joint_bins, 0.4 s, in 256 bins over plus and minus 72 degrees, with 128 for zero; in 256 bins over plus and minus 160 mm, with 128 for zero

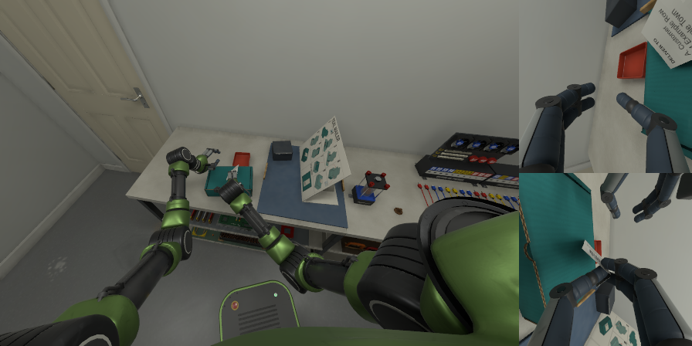R joints -32 11 96 -18 -82 33, 650 5 152, 94 -6 -33, 33 -1 94, 0, tips 0 -5 143, 12 2 145, -12 3 146. L joints -1 32 70 24 -85 -31, 779 76 167, 69 -61 -39, -43 8 -90, 30, tips 0 25 145, 12 -23 147, -12 -23 147. Torso joints 644. Base. Head -12 52. Camera 108 -15 843, 60 -13 -79, -21 -98 0

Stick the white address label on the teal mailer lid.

126 129 125 124 130 136 0 128 128 128 128 128 128 128 128 128 126 140 113 112 128 65 61 128 128 128 128 128 128 128 128 128 128 128 128 128 128 128
